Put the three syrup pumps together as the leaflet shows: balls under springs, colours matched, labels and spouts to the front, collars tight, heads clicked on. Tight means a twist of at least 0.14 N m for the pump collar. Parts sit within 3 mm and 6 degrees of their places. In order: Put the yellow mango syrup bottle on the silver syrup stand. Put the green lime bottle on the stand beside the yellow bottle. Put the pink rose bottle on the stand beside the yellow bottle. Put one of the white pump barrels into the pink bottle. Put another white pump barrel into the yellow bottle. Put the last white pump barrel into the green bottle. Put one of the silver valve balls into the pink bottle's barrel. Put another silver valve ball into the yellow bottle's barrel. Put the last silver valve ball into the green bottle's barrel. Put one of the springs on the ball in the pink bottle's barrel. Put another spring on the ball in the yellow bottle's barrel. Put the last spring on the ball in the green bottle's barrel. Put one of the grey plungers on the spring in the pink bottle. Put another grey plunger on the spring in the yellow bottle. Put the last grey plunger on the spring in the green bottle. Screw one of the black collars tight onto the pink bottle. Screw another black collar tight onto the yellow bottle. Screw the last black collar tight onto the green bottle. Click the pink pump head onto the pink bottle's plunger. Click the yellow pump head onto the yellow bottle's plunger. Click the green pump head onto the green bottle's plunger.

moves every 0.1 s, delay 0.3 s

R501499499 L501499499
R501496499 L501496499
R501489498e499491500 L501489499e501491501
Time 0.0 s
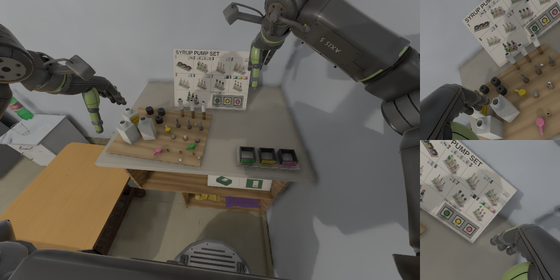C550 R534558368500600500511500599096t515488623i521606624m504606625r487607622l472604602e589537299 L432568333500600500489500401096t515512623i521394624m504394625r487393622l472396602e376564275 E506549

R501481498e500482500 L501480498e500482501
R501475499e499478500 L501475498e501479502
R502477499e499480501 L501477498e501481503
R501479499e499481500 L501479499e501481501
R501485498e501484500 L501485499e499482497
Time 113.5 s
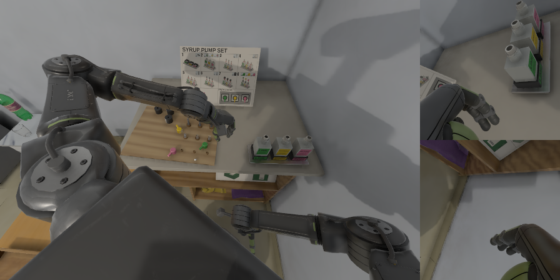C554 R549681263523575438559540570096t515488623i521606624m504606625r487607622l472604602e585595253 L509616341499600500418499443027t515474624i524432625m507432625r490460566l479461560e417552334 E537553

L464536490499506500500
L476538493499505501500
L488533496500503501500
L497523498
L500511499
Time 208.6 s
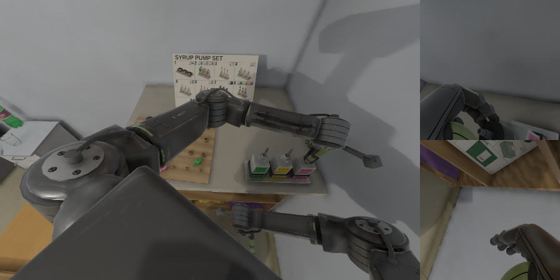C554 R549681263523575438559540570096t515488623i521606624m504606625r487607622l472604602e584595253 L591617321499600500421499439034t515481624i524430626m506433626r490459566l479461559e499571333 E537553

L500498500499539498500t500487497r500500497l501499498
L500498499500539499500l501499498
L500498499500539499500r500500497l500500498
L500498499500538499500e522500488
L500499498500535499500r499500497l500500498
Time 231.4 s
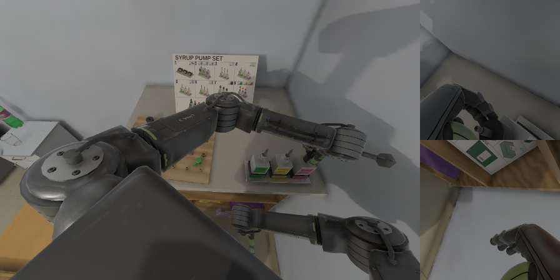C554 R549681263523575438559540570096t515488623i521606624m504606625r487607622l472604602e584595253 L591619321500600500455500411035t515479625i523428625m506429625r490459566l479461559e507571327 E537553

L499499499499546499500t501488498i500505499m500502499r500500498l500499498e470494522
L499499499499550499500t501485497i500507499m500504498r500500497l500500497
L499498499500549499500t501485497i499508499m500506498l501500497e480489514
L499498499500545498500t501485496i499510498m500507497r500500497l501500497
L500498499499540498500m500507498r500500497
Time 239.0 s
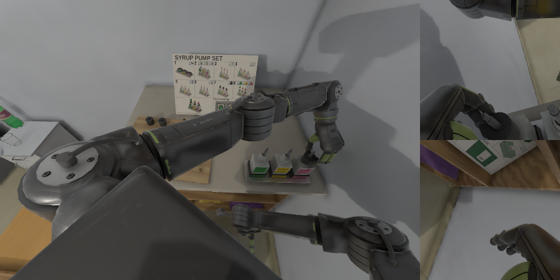C554 R548681263523575438559540570096t515488623i521606624m504606625r487607622l472604602e584595253 L592619321500600500472501596020t515471624i524429626m506443622r490457556l478458551e523561312 E537553

Lt500483495i498517496
Lt500494499i499506499
L495498498t500501500i500499500m500499500
Lt500503500i500497500m500497500
L496498498t500504500i500495500m500495500
L496497498t500515500i500487499m500482501r500501502l500500502
L497494498t500513500i500489499m500477501r500502506l501502505
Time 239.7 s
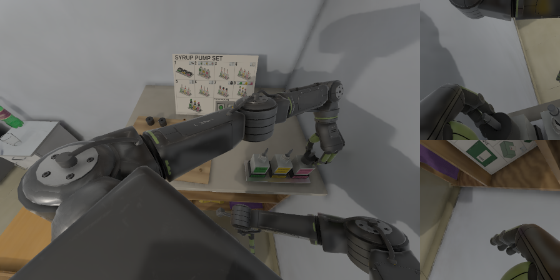C554 R549681263523575438559540570096t515488623i521606624m504606625r487607622l472604602e584595253 L592619321500600500472500596022t515472624i524428626m506442623r490457556l478458551e523561312 E537553

L497485498t500509500i500497499m500475500r500502504l500501503
L498474498m500490501r500502507l501502505
L496460500i500504500m500500501l500500503e492482515
L495447501m500505501r500501505e492470515
L489443503l500500502
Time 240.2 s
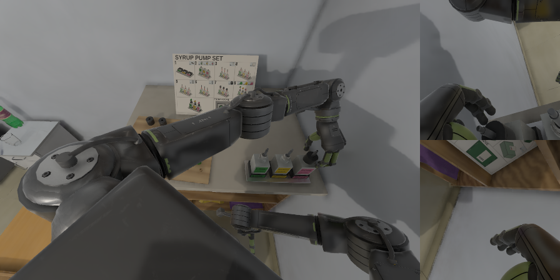C554 R549681263523575438559540570096t515488623i521606624m504606625r487607622l472604602e584595253 L591616321500600500473500596054t515486624i524416625m506419624r490459560l478460555e521561315 E537553

Re501501499 L483448505500501500500m500502500e483473518
L481462506e484479516
L484479505500500501500
L491491502l501501501
hold
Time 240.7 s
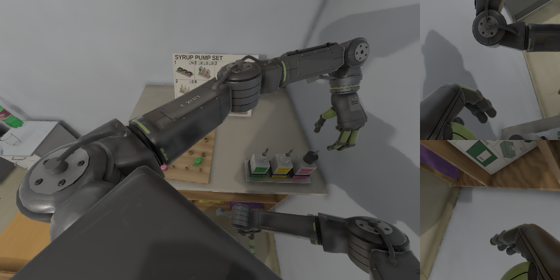C554 R549681263523575438559540570096t515488623i521606624m504606625r487607622l472604602e584595253 L588590323500600501473500596052t515487624i524420625m506419625r490460566l478460559e514548325 E537553

L499499498
hold
hold
Le501495498
Le501489498
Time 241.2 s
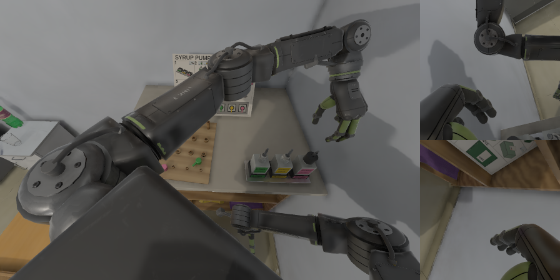C554 R549681263523575438559540570096t515488623i521606624m504606625r487607622l472604602e584595253 L584585324499600500473499596052t515487624i524420625m506420625r490460566l479461560e510545328 E537553

Le501487498
Le501486497
Le502489497
Le503489496
Le503488495
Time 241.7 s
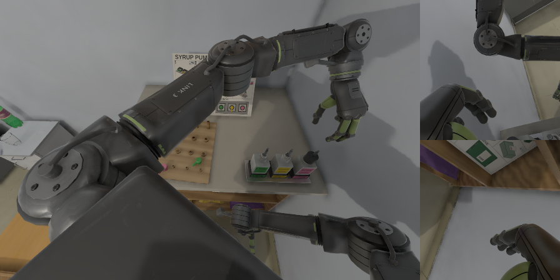C554 R549681263523575438559540570096t515488623i521606624m504606625r487607622l472604602e584595253 L584585324499600501473499596052t515487624i524420625m506420625r490460566l479461560e510541328 E537553

L499500498e504489494
Le505489493
Le505490493
hold
Le503498497
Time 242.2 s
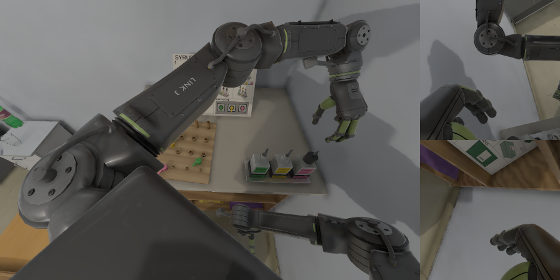C554 R549681263523575438559540570096t515488623i521606624m504606625r487607622l472604602e584595253 L584585324499600501473499596052t515487624i524420625m506420625r490460566l479461560e510534326 E537553

hold
hold
hold
L494500501500493500500
L488501504500486500500e474493520
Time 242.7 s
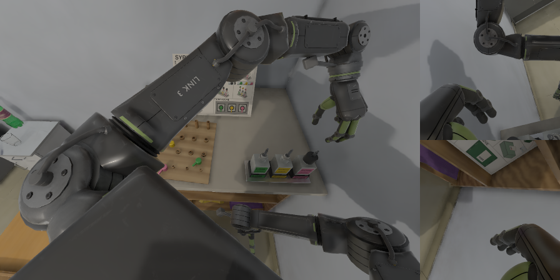C554 R549681263523575438559540570096t515488623i521606624m504606625r487607622l472604602e584595253 L584585324500600501473499596052t515487624i524420625m506420625r490460566l479461560e511530324 E537553

L474502511500481500500e455492530
L462504516500477500500e440496535
L451506520499473500500e428500534
L444509523499472500500e422509529
L441510524500473500500e421513520
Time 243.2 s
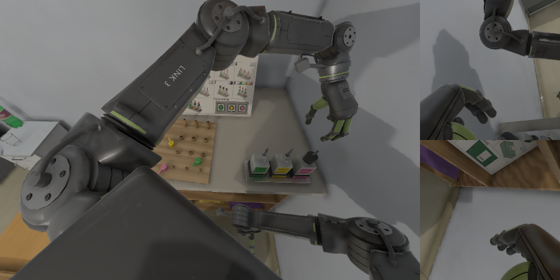C554 R548681263523575438559540570096t515488623i521606624m504606625r487607622l472604602e584595253 L580586326499600501460499592052t515487624i524420625m506420625r490460566l479461560e499527332 E537553

L442511524500474500500e426507509
L442511524500475500500e433502500
L443511525500475500500e436501493
L442513524500476501500e438508489
L442512524500476501500e439515485
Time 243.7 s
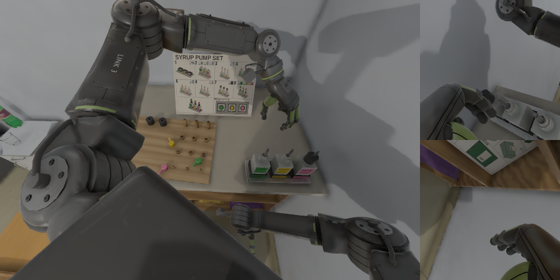C554 R549681263523575438559540570096t515488623i521606624m504606625r487607622l472604602e585595253 L549592340500600500418500557052t515487624i524420625m506420625r490460566l479461560e459529344 E537553

L443513525500476501500e443524482
L443514525500477501500
L443514525500477501500
L443514525500476501500
L443515525500476501500
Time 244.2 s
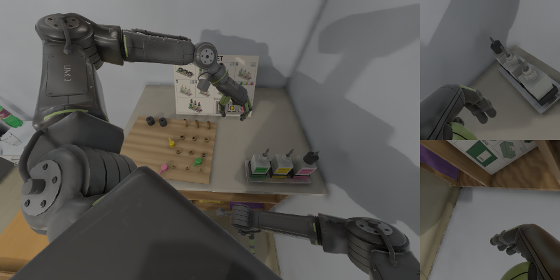C554 R549681263523575438559540570096t515488623i521606624m504606625r487607622l472604602e585595253 L518599354500600500401500514052t515487624i524420625m506420625r490460566l479461560e424536337 E537553

L443515525501477501500
L444516525501477501500
L444518525500476500500
L444519525500475500500
L445521525500475501500
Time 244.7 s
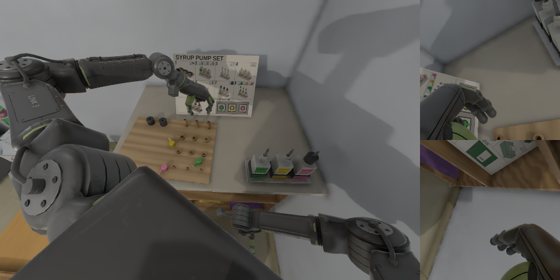C554 R549681263523575438559540570096t515488623i521606624m504606625r487607622l472604602e585595253 L489607367500600500404500474052t515487624i524420625m506420625r490460566l479461560e401549321 E537553

L446523524500474501500
L447526523501473501500
L452530521501473501500
L460533517501473501500
L475531511501479500500e506494512
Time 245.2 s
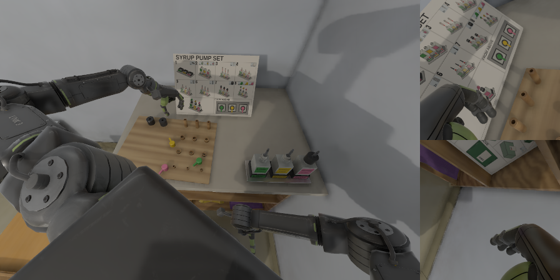C554 R550681263523575438559540570096t515488623i521606624m504606625r487607622l472604602e586595253 L459618382500600499426500433052t515487624i524420625m506420625r490460566l479461560e392555309 E537553

L490525505500488500500e508492514
L499515500500495501500
L501505499
L501500498501500500500
hold
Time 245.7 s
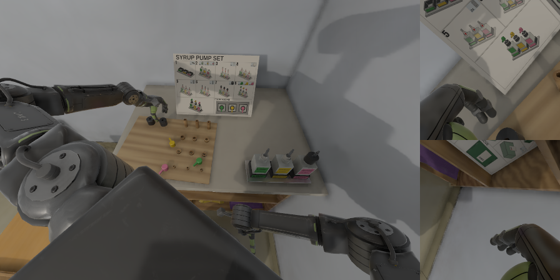C554 R550681263523575438559540570096t515488623i521606624m504606625r487607622l472604602e586595253 L438635391500600500462500407052t515487624i524420625m506420625r490460566l479461560e393552311 E537553

Lt500498500i500502500m500502500
L501502498t500495500i500505500m500505500
L501508496
L501511495t500496500i500505500m500505500
L501511496t500496500i500505500m500505500
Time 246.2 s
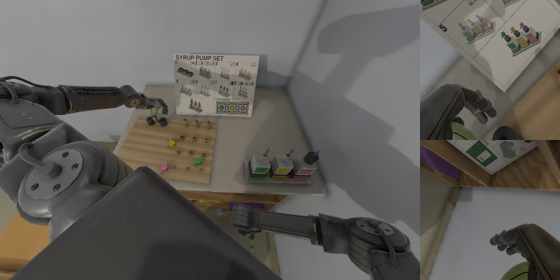C554 R550681263523575438559540570096t515488623i521606624m504606625r487607622l472604602e586595253 L438638391500600500465500406051t515486624i524420625m506420625r490460566l479461560e394552311 E537553

L501509498i500505500m500505500
L500507498t500497500i500505500m500505500
Lt500497500i500505500m500505500
Lt500496500i500501500m500505500
Lt500501500i500499500m500505500
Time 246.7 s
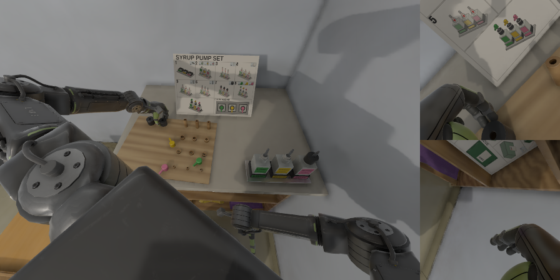C554 R550681263523575438559540570096t515488623i521606624m504606625r487607622l472604602e586595253 L438644390500600500464500407037t515480624i524428625m506428625r490460566l479461560e395552314 E537553

Lt500496499i499503499m500501499
Lt500491498i499507498m500503498r500499498l500500498
Lt500489498i499506499r500500497l501500497
L501499499t501491499
Lt501490498m500503499r500500497l501499497
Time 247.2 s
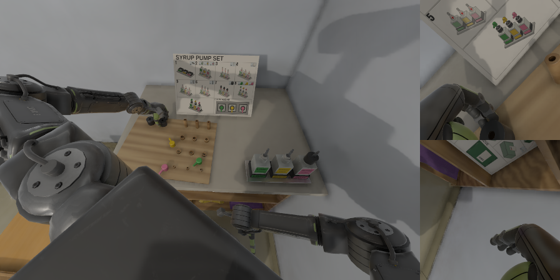C554 R550681263523575438559540570096t515488623i521606624m504606625r487607622l472604602e586595253 L438645390500600500464500407034t515480624i524430625m506433626r490460566l479461560e396552314 E537553

L501496498500499500500m500504499r500500497
L503486497500498500500i500506499l500500498
L508475495500497500500r500500497l500500498
L520466488500495500500t502490499l500500498
L532462481500493500500t502489498r500499497l500499498
